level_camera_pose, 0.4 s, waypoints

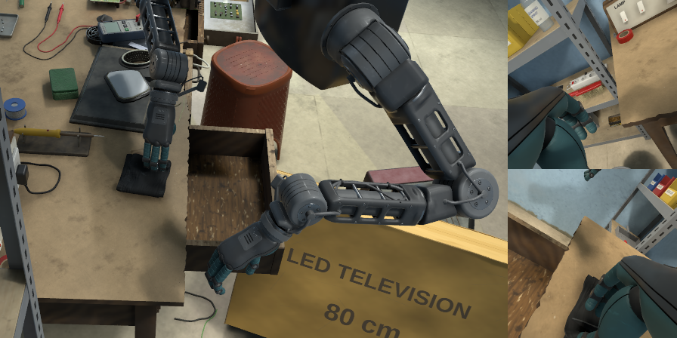R -71 1112 1117, -1 100 -5, -10 -5 -99, 29, tips 15 25 124, 21 69 126, 4 69 126, -12 69 121. L 98 1043 756, 0 100 0, 91 0 41, 55, tips 15 -12 124, 21 -82 126, 4 -82 125, -13 -82 121. Base. Camera 1870, 9 70 71, 99 -13 0
R482778529499600495490495401029t500500500i500500500m500500500r500500500 L525761439500600500591500541055t500500500i500500500m500500500r500500500 B500500500

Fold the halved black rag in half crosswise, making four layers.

R482781529499600495490495401029i500501500m500499499 L524761439500600499591500541055t500501500
